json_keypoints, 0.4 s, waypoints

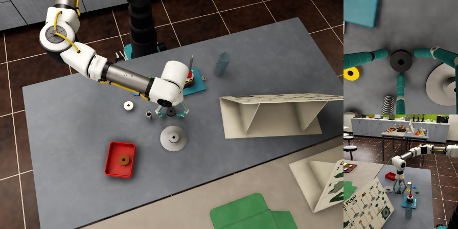R 588 -106 833, 0 0 -100, 92 -39 0, 52, tips 0 -32 199, 28 16 199, -28 16 200. Base. Camera 934 -310 1791, -32 19 -93, 43 90 4
{"arm": {"points": [588.4, -106.1, 953.4, 555.0, -91.9, 833.6, 620.8, -120.0, 833.3], "thumb": [0.0, -32.0, 199.1], "index": [28.4, 16.3, 199.4], "middle": [-27.7, 16.0, 199.5]}, "base": [0.0, 0.0, 0.000]}

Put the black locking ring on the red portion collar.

{"arm": {"points": [587.7, -106.0, 952.4, 565.3, -96.0, 832.4, 609.9, -115.1, 832.3], "thumb": [0.0, -20.3, 198.1], "index": [14.7, 8.4, 197.4], "middle": [-14.2, 8.2, 197.5]}, "base": [0.0, 0.5, 0.000]}
